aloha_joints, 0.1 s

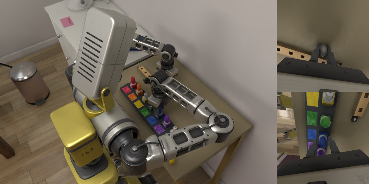R joints 89 18 -86 119 -89 94 -8, 305 -9 76, 0 0 -100, 95 32 0, 36. L joints 92 36 -100 93 91 -81 -115, 474 153 17, 0 0 -100, 13 -99 0, 23. Torso joints 355. Base. Camera -85 -517 962, 32 56 -76, 83 -55 -6
[1.599, 0.623, -1.751, 1.621, 1.586, -1.409, -2.014, 0.21, 1.550, 0.308, -1.496, 2.071, -1.557, 1.646, -0.139, 0.32, 0.355, 0.000, 0.000, 0.000]

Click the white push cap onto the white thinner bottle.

[1.598, 0.623, -1.752, 1.621, 1.585, -1.407, -2.014, 0.00, 1.543, 0.315, -1.489, 2.074, -1.559, 1.643, -0.509, 0.00, 0.355, 0.000, 0.000, 0.000]
